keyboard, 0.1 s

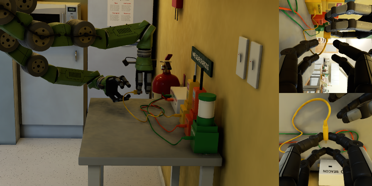R 30 445 1722, 1 100 0, -15 0 99, 3, tips 19 -8 145, 18 10 146, -18 5 145, -18 -4 145. L -48 455 1742, 62 0 -79, 0 -100 0, 29, tips 18 22 146, 18 -22 146, -18 -22 146, -18 22 147. Base. Camera 552, 1 26 97, 100 -3 0

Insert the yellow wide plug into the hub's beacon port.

R> x3 L> d1 s1 x1 thumb 0 -1 0 index 0 1 0 middle 0 1 0 ring 0 -3 0
